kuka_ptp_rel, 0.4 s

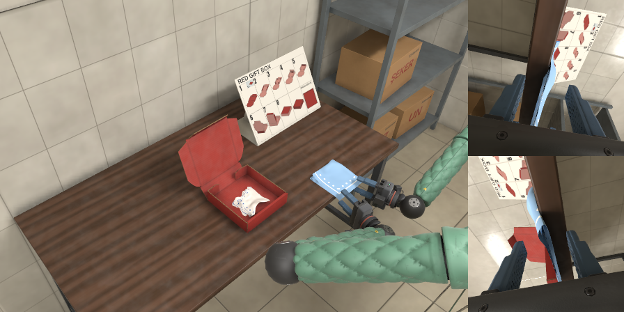R joints 49 49 -104 122 -56 -76 20, 615 -126 1, 98 19 0, 0 0 -100, 51. L joints 64 29 -121 117 -45 -89 23, 618 -24 0, 96 -28 0, 0 0 100, 52. Torso joints 710. Base. Camera 147 1037 1214, 52 -52 -68, -71 -70 0

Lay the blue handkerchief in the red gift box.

R: PTP_REL {A1 0.37, A2 -0.11, A3 0.52, A4 -0.78, A5 0.57, A6 0.86, A7 0.31}
L: PTP_REL {A1 0.66, A2 -0.55, A3 0.19, A4 -1.28, A5 0.89, A6 0.86, A7 0.71}
